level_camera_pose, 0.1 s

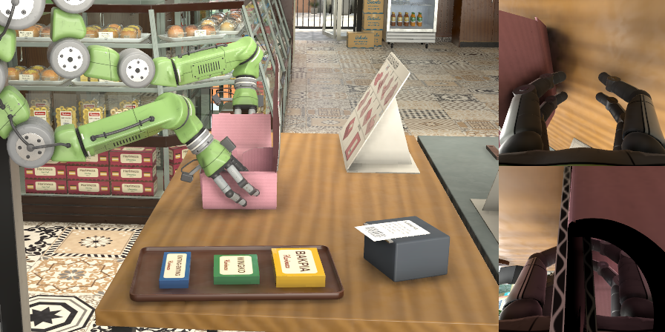R 1 538 1691, 66 75 -2, 3 0 100, 5, tips 18 -8 143, 18 13 142, -18 13 144, -18 -6 144. L -10 510 2056, -1 91 -42, 1 42 91, 48, tips 18 32 147, 18 -32 147, -18 -32 147, -18 32 147. Base. Camera 571, 0 27 96, 100 0 0
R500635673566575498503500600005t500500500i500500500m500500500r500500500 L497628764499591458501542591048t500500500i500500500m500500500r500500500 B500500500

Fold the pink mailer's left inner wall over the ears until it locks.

R501636673567574498504500600000t500508496i500496498m500480491r500518491 L498622754499590457501543590048t500499500
